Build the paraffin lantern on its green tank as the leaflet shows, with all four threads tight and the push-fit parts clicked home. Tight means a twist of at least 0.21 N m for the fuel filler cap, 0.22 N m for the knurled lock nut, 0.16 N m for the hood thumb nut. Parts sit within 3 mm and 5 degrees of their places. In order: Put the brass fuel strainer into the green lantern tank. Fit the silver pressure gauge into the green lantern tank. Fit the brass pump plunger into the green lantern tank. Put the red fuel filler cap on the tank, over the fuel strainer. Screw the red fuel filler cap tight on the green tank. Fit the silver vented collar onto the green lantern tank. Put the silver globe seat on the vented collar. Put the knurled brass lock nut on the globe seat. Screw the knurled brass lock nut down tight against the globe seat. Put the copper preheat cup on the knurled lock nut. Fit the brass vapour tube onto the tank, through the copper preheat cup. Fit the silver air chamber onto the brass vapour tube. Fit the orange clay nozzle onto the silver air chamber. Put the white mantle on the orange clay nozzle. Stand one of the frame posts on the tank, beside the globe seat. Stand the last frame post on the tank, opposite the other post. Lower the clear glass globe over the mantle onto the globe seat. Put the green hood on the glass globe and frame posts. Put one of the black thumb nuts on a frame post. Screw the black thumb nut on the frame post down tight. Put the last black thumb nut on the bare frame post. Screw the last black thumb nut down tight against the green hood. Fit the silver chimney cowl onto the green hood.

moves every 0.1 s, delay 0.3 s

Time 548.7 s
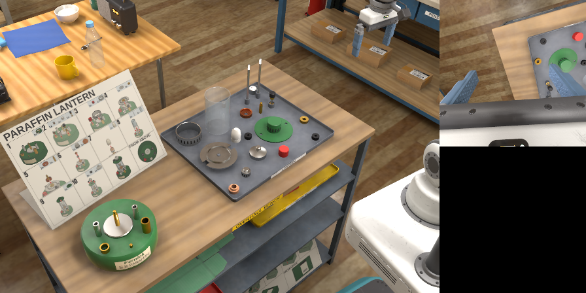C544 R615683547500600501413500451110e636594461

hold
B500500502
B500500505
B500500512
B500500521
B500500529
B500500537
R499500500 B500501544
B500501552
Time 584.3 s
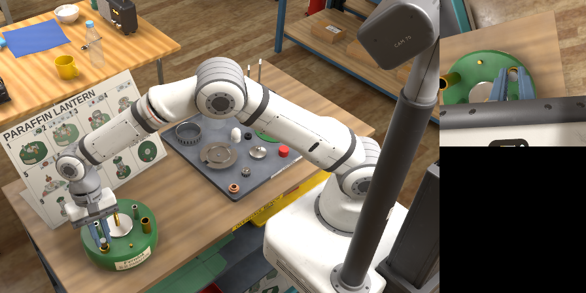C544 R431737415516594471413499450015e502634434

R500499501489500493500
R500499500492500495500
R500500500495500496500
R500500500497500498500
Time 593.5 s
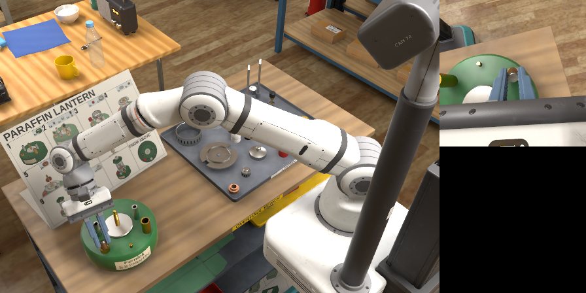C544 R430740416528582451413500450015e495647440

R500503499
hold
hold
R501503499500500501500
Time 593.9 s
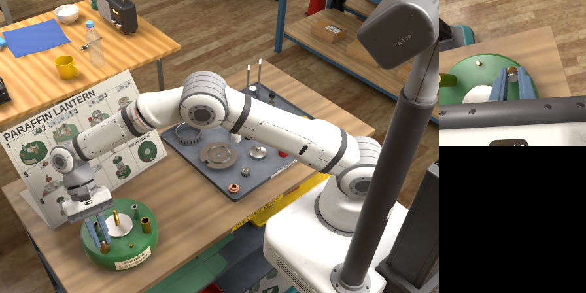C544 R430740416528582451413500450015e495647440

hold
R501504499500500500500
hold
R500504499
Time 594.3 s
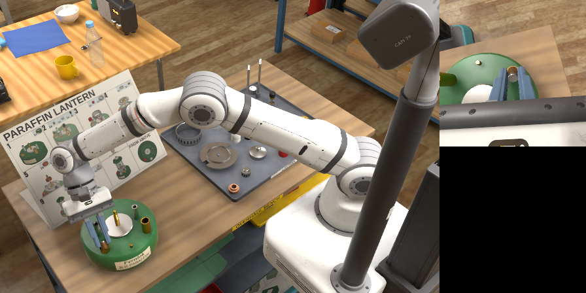C544 R430741417527583451413499450015e495646441

hold
hold
R501504498
R501504499
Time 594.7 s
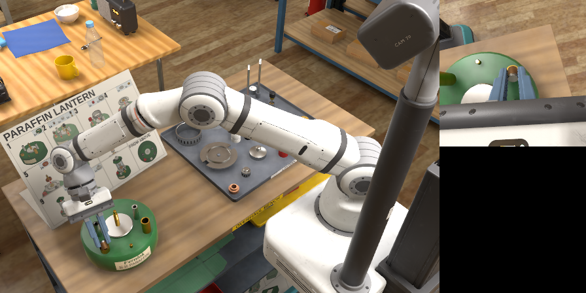C544 R430741417528582451413500450015e495647441

R501504499
R501504499
hold
R500500500
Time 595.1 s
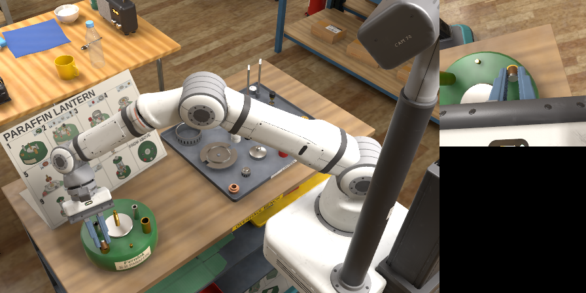C544 R430741417528582450413499450015e495647441

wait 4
R500498500
R500496500
R500493500
R500492500
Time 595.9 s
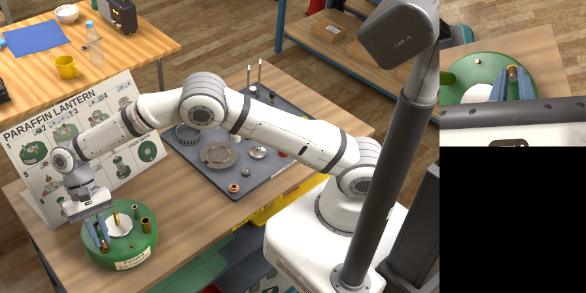C544 R430741417528582451413500450015e495647441

R500494500
hold
hold
hold
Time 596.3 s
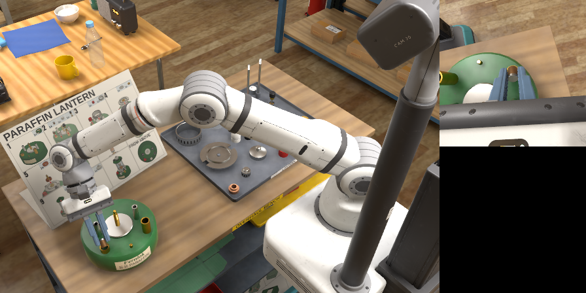C544 R430738417528582451413500450015e495646441

R500500500503500502500
R500499499506500504500
R501497499511500506500
R501497499514500508500
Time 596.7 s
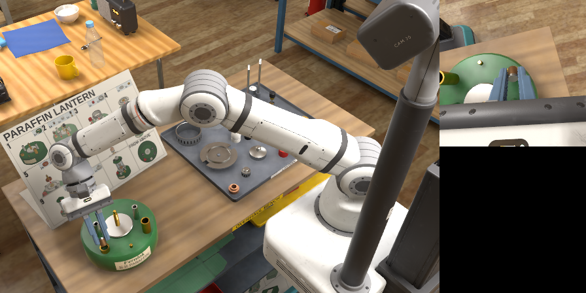C544 R430738417526584453413499450015e496645440

R501498499515500509500
R501498499516500509500
R501499500517500509500
R501499499517500509500
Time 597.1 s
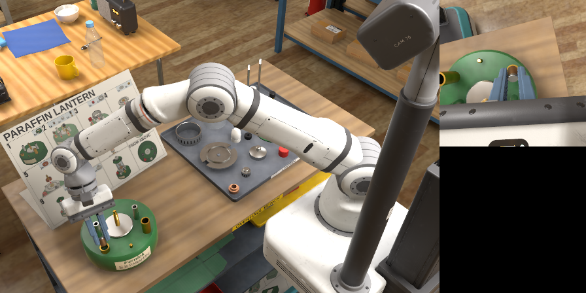C544 R430738417518593467413499450015e500637435

R501499499517500509500
R500499499517501510500
R501500499517501510500
R501501499516500509500
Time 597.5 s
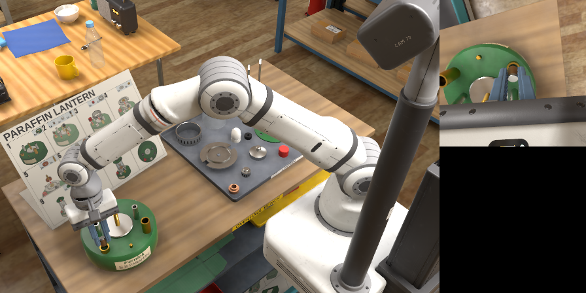C544 R430737416504600494413500451015e506630428

R501501499516500509500
R500502499515500508500
R500501499513500508500
R500501499510500506500
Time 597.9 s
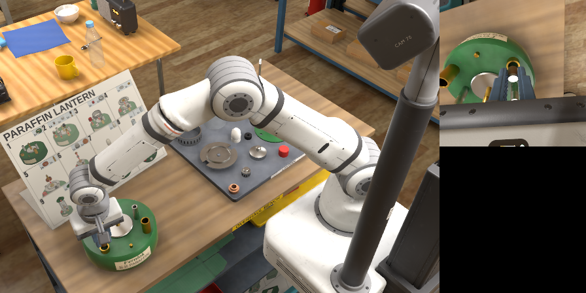C544 R430738416490598517413500451015e510626421

R500500500506500504500
hold
hold
hold
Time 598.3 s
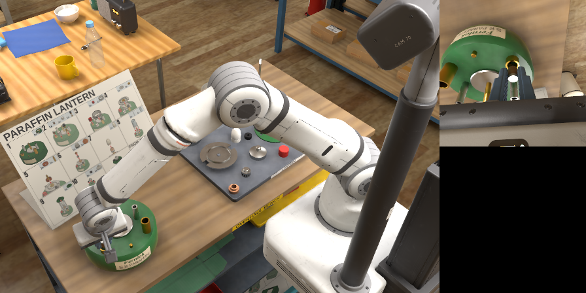C544 R430738415483594528413499451015e511625417

R500500500
R500502500
R500503501
R500503501
R500503500
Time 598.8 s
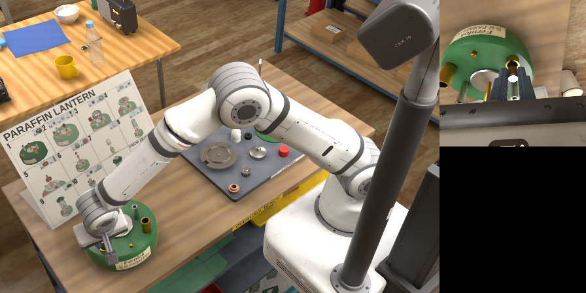C544 R430739415483594529413499451015e511625417

hold
R500502500
hold
R500502500
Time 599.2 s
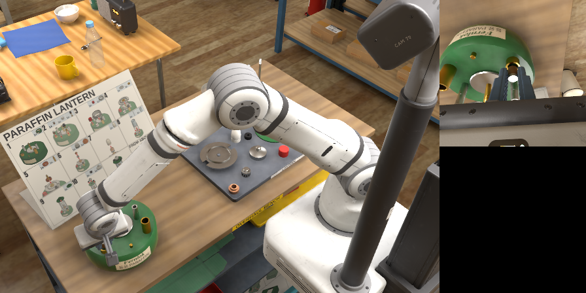C544 R430740416483594529413499451015e511626417

hold
R500501500
R501501500
R501502500
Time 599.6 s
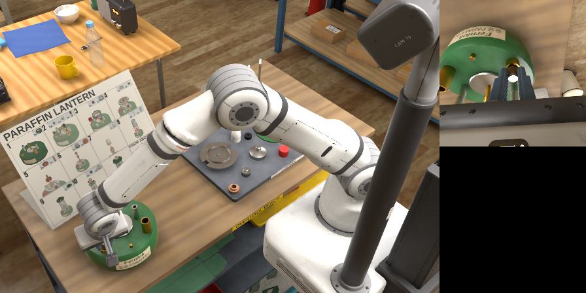C544 R430740416483594529413499451015e511626416

R500503500
R500503500
R500503500
R500502500
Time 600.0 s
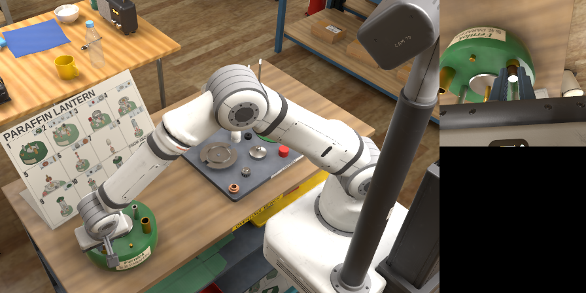C544 R430741415483594529413499451015e510627416

R500502500
hold
hold
hold
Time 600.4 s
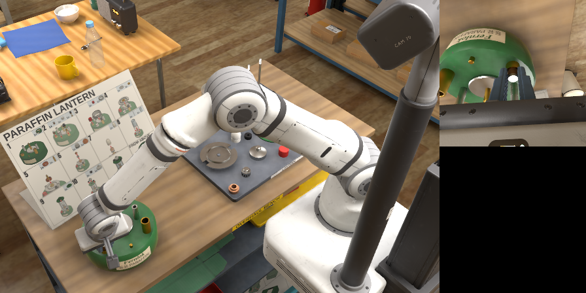C544 R430742416483594529413499451015e510627416

R500500500500500500510
R500500500500500500509
hold
hold
hold
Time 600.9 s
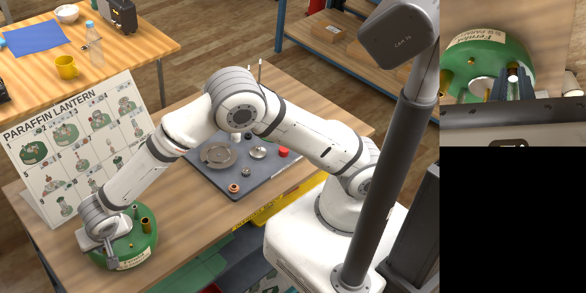C544 R430742416483594529413499451024e510627416

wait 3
R500489501
R501478502
R504466507
R507462513500501500520
R512466521500503499500
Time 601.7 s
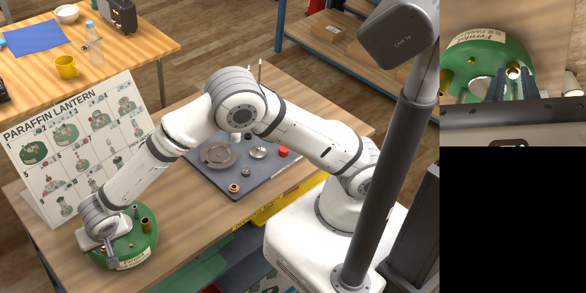C544 R430738416483594529413499451024e512625417

R515476526500507499500
R514486525500513500500
R514493524500517500500
R518496530501519499500
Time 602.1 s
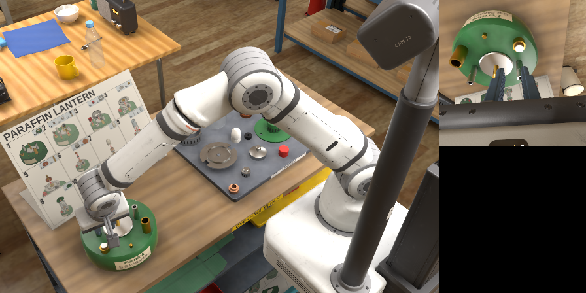C544 R435725424485594529411500455033e519617422

R523497540501520499500
R525496545500520500500
R526496546500520500500
R526496545500520500500
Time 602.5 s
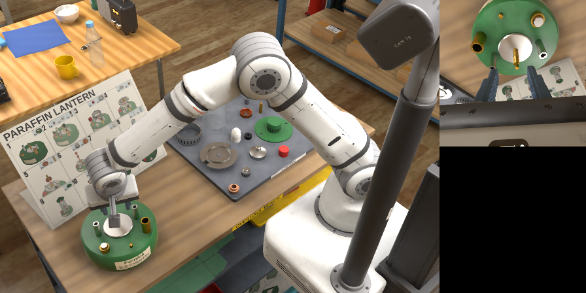C544 R441723434492594532403500477044e522614427

R526497545500520500500
R526497545500519500500
R526497545500519499500
R526496545500520499500
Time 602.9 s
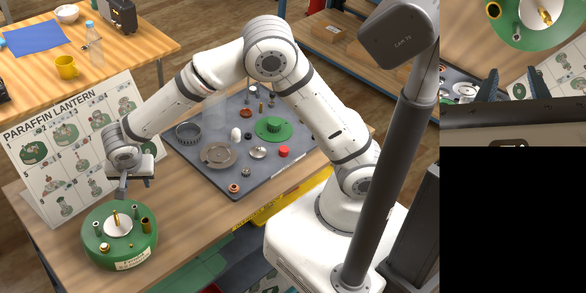C544 R453721456502595532400499509044e527610436

R526496544500520500500
R526497544500520500500
R526496544501520500500
R526496545501519499500
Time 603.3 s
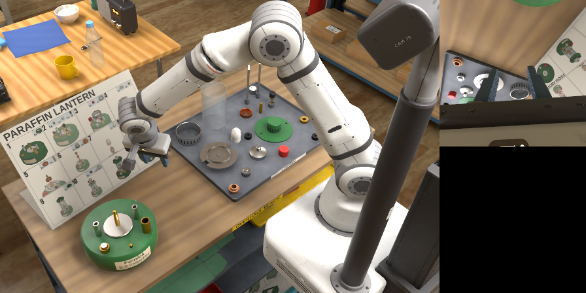C544 R463720473511595530406500534044e531608445

R525496544500519500500
R525497544500520500500
R525497544500520500500
R525497544500519500500
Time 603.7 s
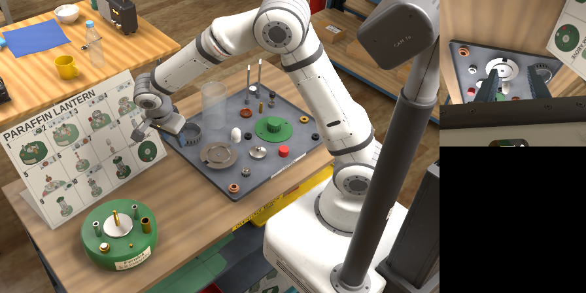C544 R474718491519595526419500559044e534607453

R526496544500519500500
R525496544501520500500
R525497544501520499500
R525497544500519499500
